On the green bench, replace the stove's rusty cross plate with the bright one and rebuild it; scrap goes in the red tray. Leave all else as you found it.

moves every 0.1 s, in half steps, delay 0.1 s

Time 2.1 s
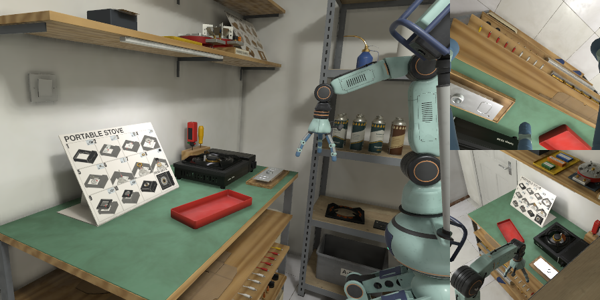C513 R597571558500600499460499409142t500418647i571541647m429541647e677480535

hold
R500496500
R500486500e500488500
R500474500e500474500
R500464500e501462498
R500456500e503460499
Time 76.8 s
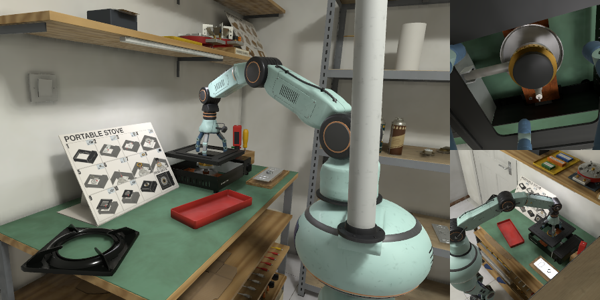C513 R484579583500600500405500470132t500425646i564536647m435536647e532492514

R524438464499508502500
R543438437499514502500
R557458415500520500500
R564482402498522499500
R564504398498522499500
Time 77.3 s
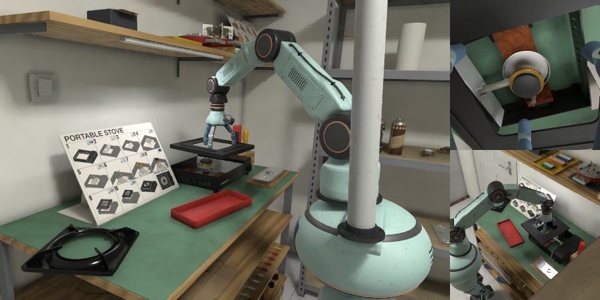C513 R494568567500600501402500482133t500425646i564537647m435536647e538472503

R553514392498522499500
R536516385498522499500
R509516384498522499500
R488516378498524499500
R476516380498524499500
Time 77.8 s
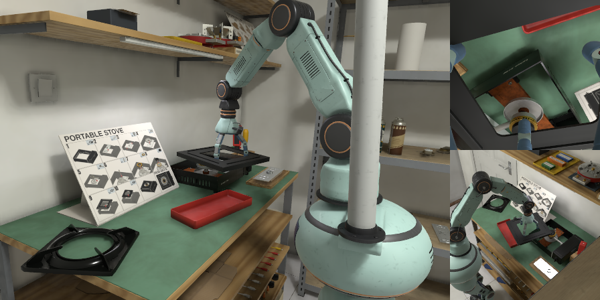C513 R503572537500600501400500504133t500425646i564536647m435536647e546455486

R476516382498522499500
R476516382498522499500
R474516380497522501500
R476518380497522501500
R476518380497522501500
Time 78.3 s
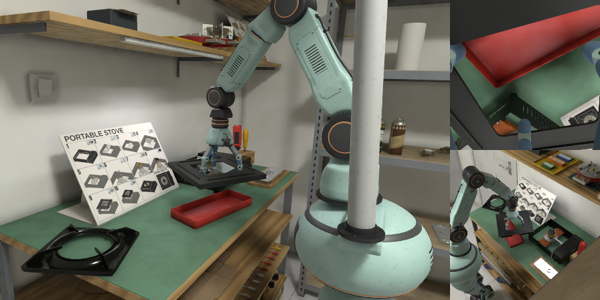C513 R496577504500600500403500526133t500425646i564537647m435537647e544450472

R476522382498522499500
R475524384498522499500
R474526381497522501500
R474528380499520502500
R475528384499520502500
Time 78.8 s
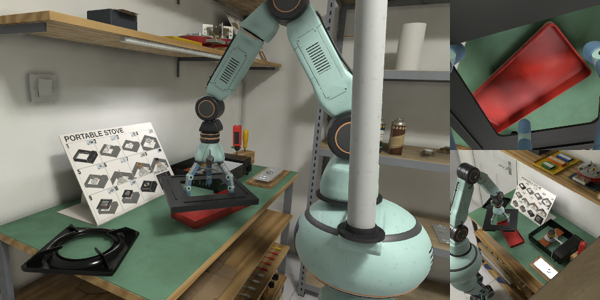C513 R489584472501600500411501547133t500425646i564537647m435537647e539450461

R475528384497522501500
R475528384497522501500
R474528381497522501500
R476528380497520501500
R477528385497520501500
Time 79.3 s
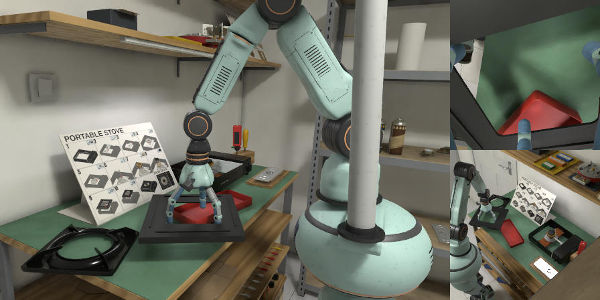C513 R483592440501600500423501564133t500425646i564537647m435537647e529454447

R479524402497518501500
R483516430497512501500
R491508462500506500500
R496502488500502500500
hold
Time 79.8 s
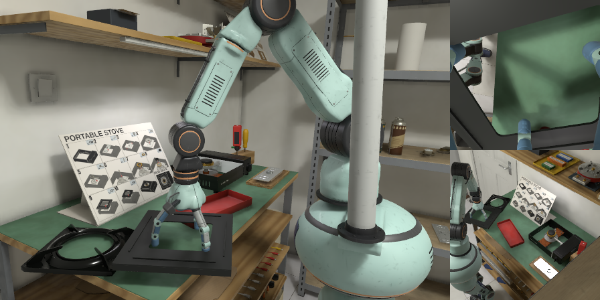C513 R479597421501600500432501573133t500425646i564537647m435537647e522460436

hold
hold
R498516499
R496536500
R496544500
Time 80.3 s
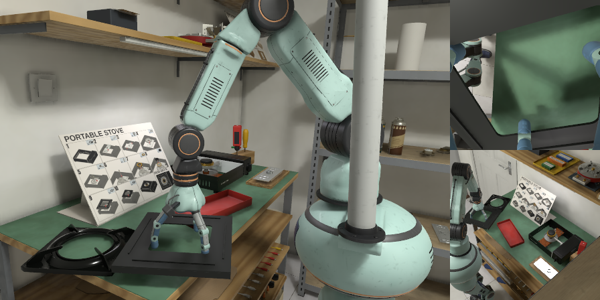C513 R479600421501600500432501573133t500425646i564537647m435537647e521461435

R497540501
R499532502
R500524500
R500510500
hold
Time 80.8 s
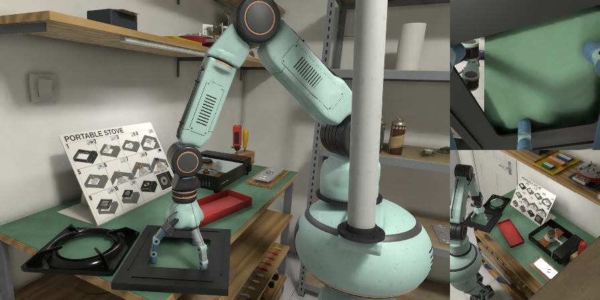C513 R478609421501600500432501573133t500425646i564537647m435537647e514468434

R500500500t500489497i516510493m485510493
Rt500490497i520513490m482513490
Rt500499499i496498499m505498499
Rt500512500i492495499m509495499
Ri491495499m510494500
R500502500t500511500i490494500m511493500
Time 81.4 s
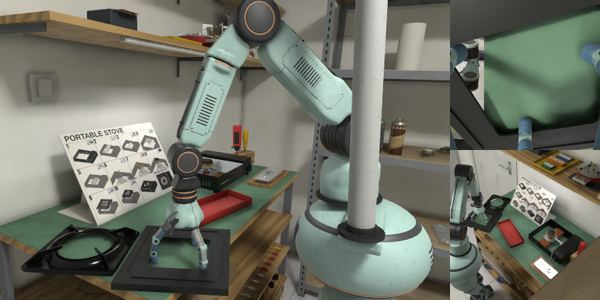C513 R478609421501600499432501573122t500431646i560535647m441535646e514468434

Rt500506500i489494500m511493500
Rt500504500i489494500m509494500
Rt500504500i495497500m505497500
Rt500506500i495497500m503498500
Rt500501500i491495500m509495500
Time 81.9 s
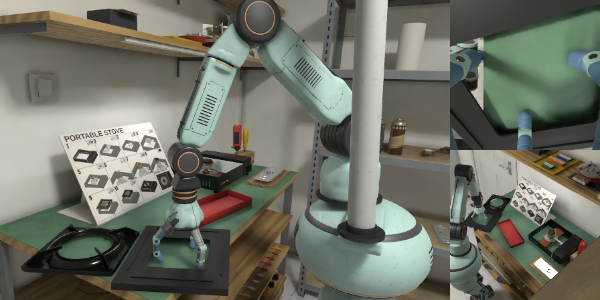C513 R478609421500600500432500573098t500441646i550529646m452528646e514468434

Rt500516499i472484496m528484495
Rt500531495i457475486m542476486
Rt500501500i505503501m493504501
hold
hold
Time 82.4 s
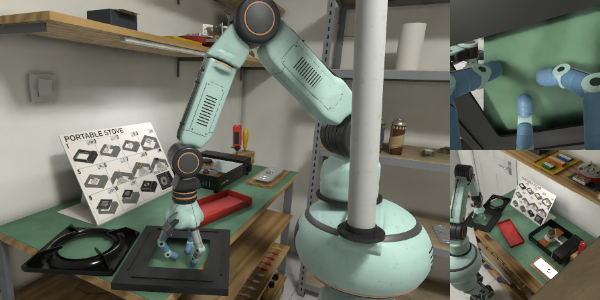C513 R478609421501600500432501573052t500459646i527515644m474515644e514468434

Rt500492500i514508501m486508501
Rt500498500i509505500m492505500
Ri507504500m494504500
Ri506504500
hold
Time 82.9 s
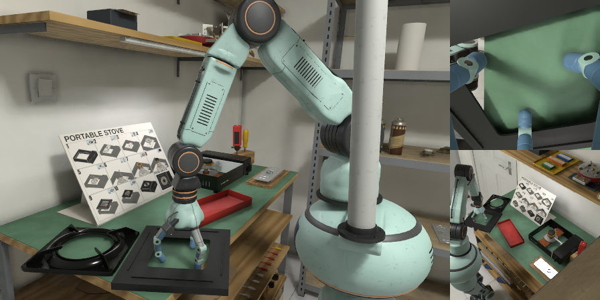C513 R478609421500600500432500573091t500447646i546527646m453527647e514468434

Rm498501500
R500498500
R500472500i501500501m499500500
R500442504i498499500m502499500
R501428530500498500500i497498500
R502432563500496500500i497498500m503499500
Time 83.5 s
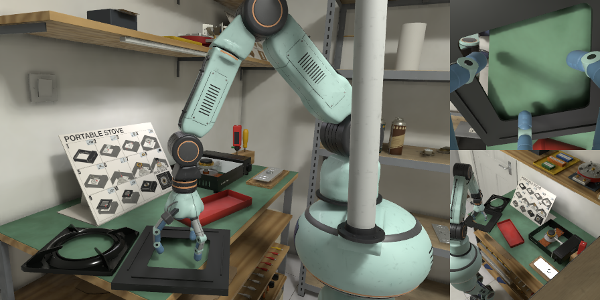C513 R478600422500600500431500573094t500447646i549528647m452528647e518464435

R500454592501494498500
R499472611501494498500m501499500
R500482620501494498500
R502482622500492500500
R502482622502492501500
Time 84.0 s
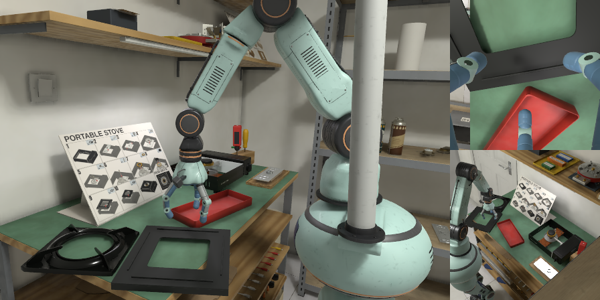C513 R479590450501600499427501569091t500446646i546527647m454527647e527456449

R500480621503492499500
R500480620503494499500
R500482621502494501500
R500482620502492501500
R500482620503492499500
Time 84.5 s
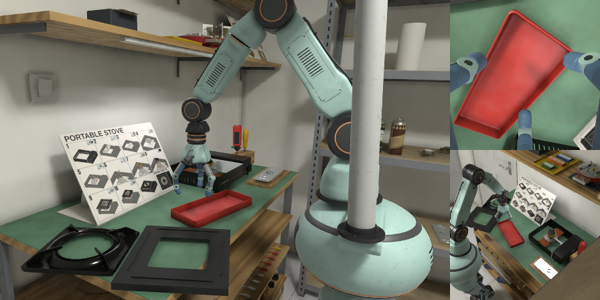C513 R479585483500600499423501563091t500446646i546527647m454527647e531455464

R500482620503494499500
R500482620503494499500
R502482622503492499500
R502484622502492501500
R500490620502494501500
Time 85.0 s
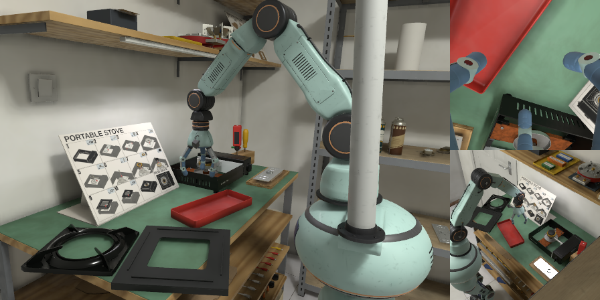C513 R480580516500600499418501558091t500446646i546527647m454527647e533458477

R500494621503494499500
R500498621503492499500
R501500624502492501500
R502500622502492501500
R502500622502494501500
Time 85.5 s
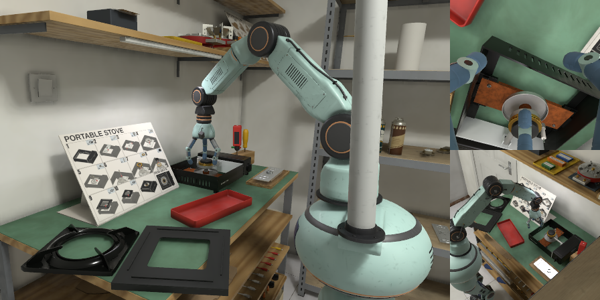C513 R480578549500600499414501552091t500446646i546527647m454527647e532469494

R500500621502494501500
R501502618502494501500
R501504596502494501500
R500506570502496501500
R499504538
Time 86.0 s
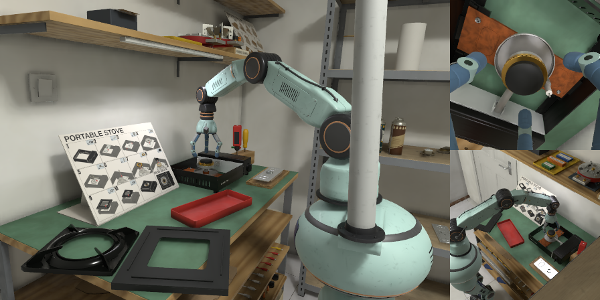C513 R481579579500600499411501546091t500446646i546527647m454527647e530489511

hold
hold
hold
hold
R500532500
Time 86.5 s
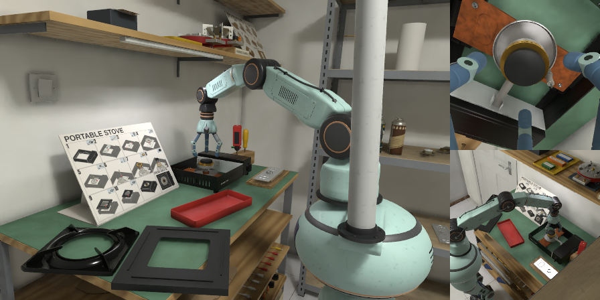C513 R481579581500600500411500546091t500446646i546527647m454527647e530493514

R500562500
R498568499
R498552499
R500532500
hold
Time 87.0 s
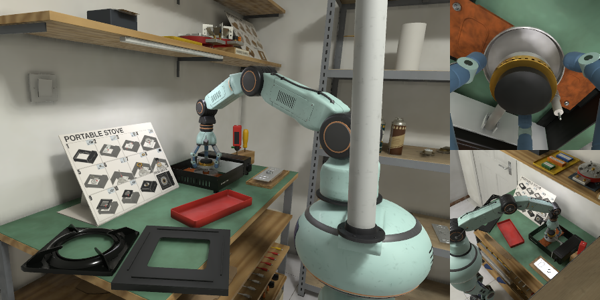C513 R481593581500600500411500546091t500446646i546527647m454527647e529499515

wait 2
Rt500504500i496498500m504498500
hold
Rt500505500i496498500m504497500
Rt500505500i496497500m504497500
Rt500505500i496497500m504497500
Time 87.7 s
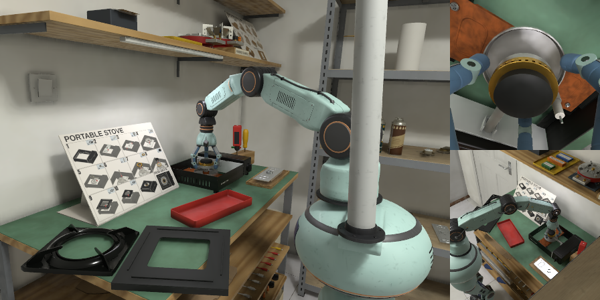C513 R481593581500600500411500546083t500450647i543525647m457525647e529500516

Rt500505500i496497500m505498500
Rt500505500i496498500m505498500
Rt500505500i495498500m504498500
Rt500505500i495498500m504497500
Rt500501500i496498500m504497500
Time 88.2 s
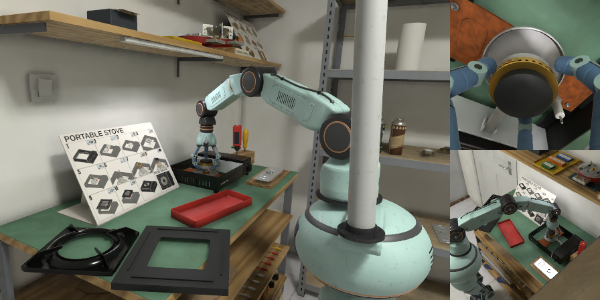C513 R481593581500600500411500546069t500458647i537522647m463521647e529500516

Rt500499500i496497500m504497500
Ri496497500m500501500
Rt500505499i495497499m505498499
Rt500515497i485492495m516491495
Rt500523494i476487490m526485490
Rt500524493i473485488m528483488
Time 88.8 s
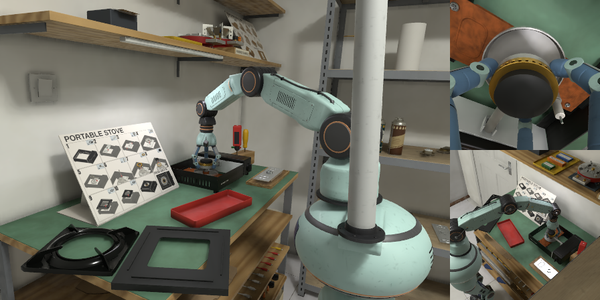C513 R481593581500600500411500546062t500460646i533519646m466520646e529500516

R500492500
R500478500500498500500i474485489
R500458500
R500436500
R500424500
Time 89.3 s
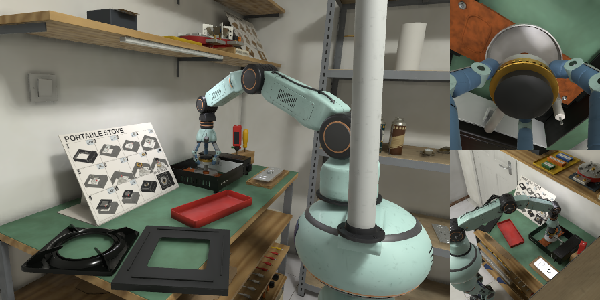C513 R481587581500600500411500546060t500461646i532519646m467520646e529497515

R500426500
R500444500
R500474500
hold
hold
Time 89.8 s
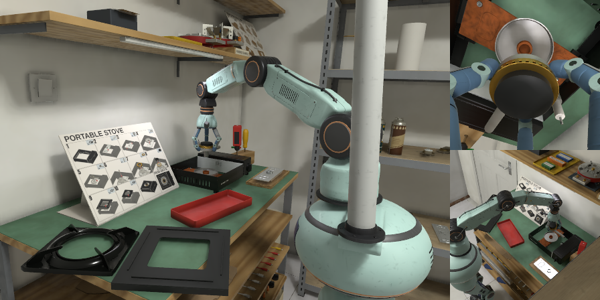C513 R480574582500600500411500546060t500461646i532519646m467520646e531491513

Rm527482489
R498500493
R487504465500498500500
R471508434500494500500
R460510406501492498500
R453514391501492498500
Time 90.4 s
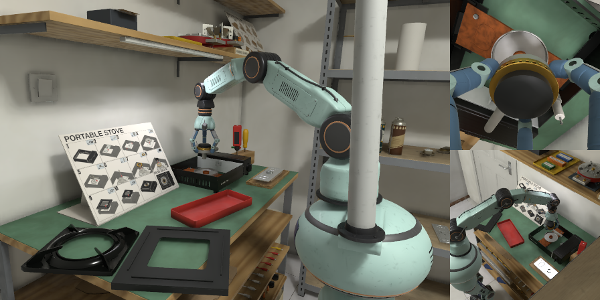C513 R477575575500600500410500544060t500460646i532519646m466519646e529487509

R452514388500492500500
R452514388500490500500
R452514388500490500500
R452516388500492500500
R453516391500492500500
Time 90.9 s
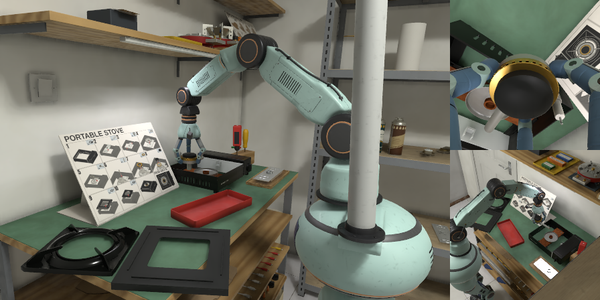C513 R463580541501600501406500535060t500460646i532519646m466519646e522476491

R454516389500490500500
R454514389499490502500m527481489
R452514388497490501500
R450516388498490499500
R452518388500492500500
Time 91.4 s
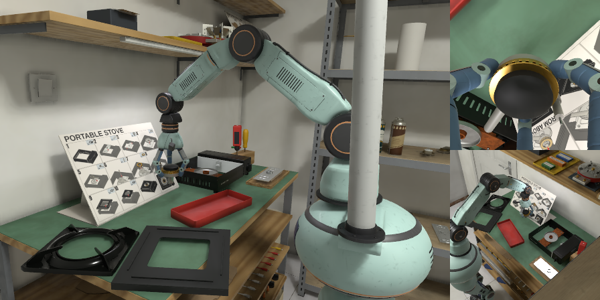C513 R451584514500600501404500528060t500460646i532519646m466519646e516474480

R452516388500492500500
R452514388500490500500
R452514388500490500500
R450516388499490502500
R452516388499490502500
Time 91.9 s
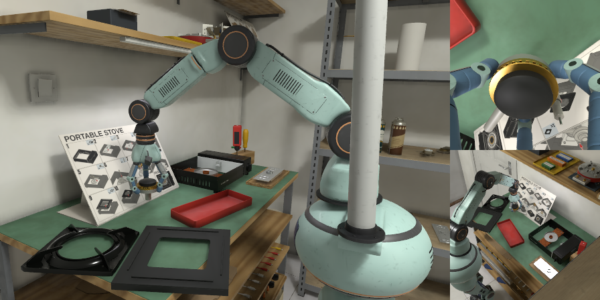C513 R437589483501600502402501519060t500460646i531519646m466519646e508478465

R452516388498492499500
R452514388498492499500
R452516388499490502500
R452516388499490502500
R453516391500492500500
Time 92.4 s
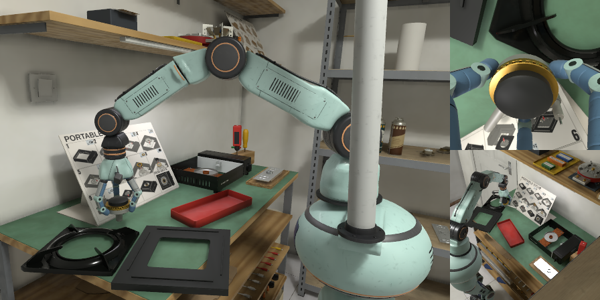C513 R424594453501600502401501511060t500460646i531519646m466519646e499488450

R456518400499492502500
R464520414499492502500
R477524447
R492528482
R498518499i476485490m527481488
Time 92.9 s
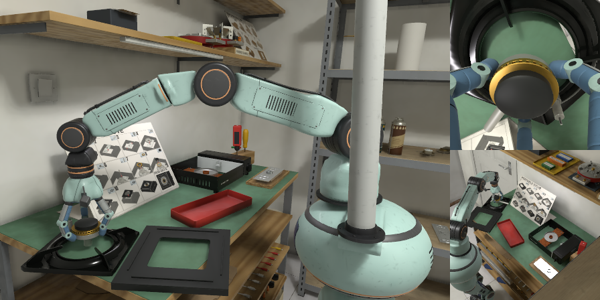C513 R413600428501600502400501504060t500460646i531519646m466519646e493505437

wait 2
Rt500518495i481488493m521486492
Rt500506499i493496499m507495499
Rt500499500i501501500m499500500
Rt500497500i503502500m497501500
R502502501t500495500i504502500m496502500
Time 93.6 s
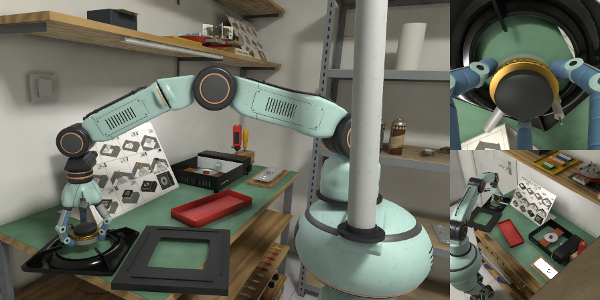C513 R413602428501600502400501504064t500459647i533520646m465520647e493506437

Rt500483500i516509500m486509500
Rt500473500i525514500m477514500
Rt500477500i524513500m478513500
hold
hold
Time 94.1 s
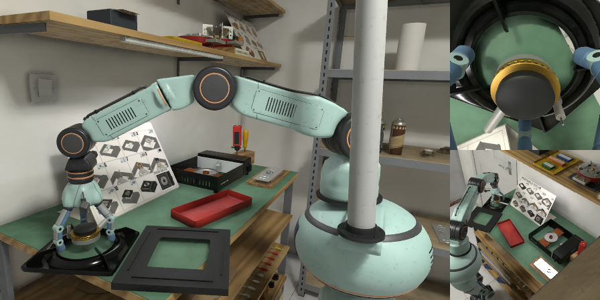C513 R413602429501600501400501504119t500432647i558533647m442533647e493505437

hold
hold
hold
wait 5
R500494500
R500472500
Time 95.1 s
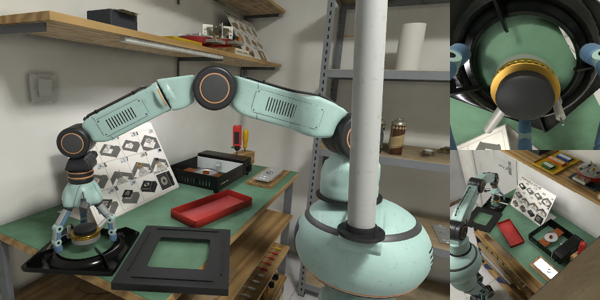C513 R413602429501600501400501504125t500430647i561535647m439535647e493505437

R499446502
R502430505
R508430518
R524456556500504500500
R539484591500508500500
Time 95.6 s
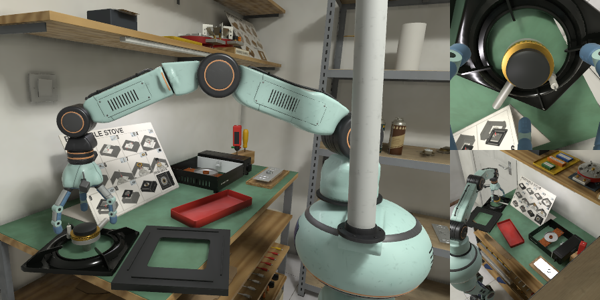C513 R415587432500600501400500504125t500430647i561535647m439535647e497493441

R547498609500510500500
R548500612501510498500
R547500609501508498500
R547500609500508500500
R548500612500510500500
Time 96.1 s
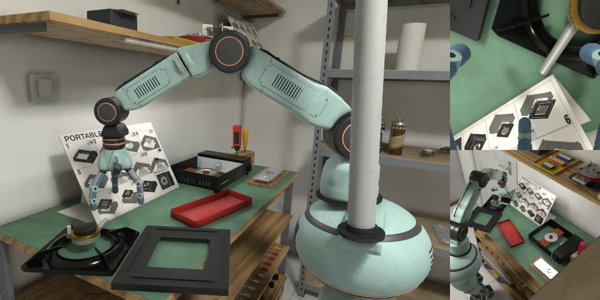C513 R426586458500600501401500512125t500430647i561535647m439535647e503482453

R547502609501510498500
R548502612501508498500
R547500609500508500500
R549500610500510500500
R549502610500510500500
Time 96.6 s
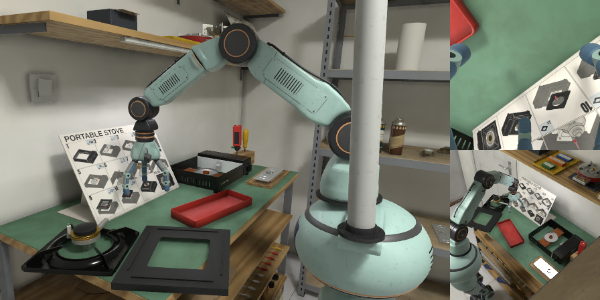C513 R439586488500600501402500521125t500430647i561535647m439535647e510476468

R548502612501510498500
R547500609501508498500
R546500611502508501500
R546502611502510501500
R547502609501510498500
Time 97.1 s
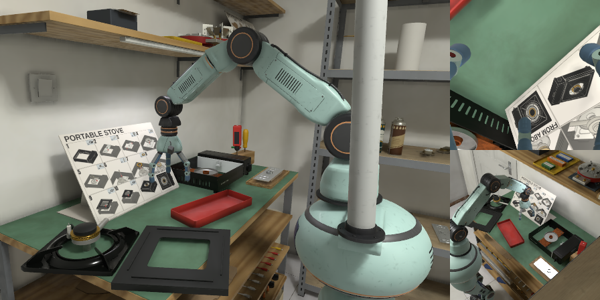C513 R453587519500600500404500529125t500430647i561535647m439535647e516476483

R549502610501510498500
R549502610500508500500
R548500612502508501500
R547502609502510501500
R548502612500510500500
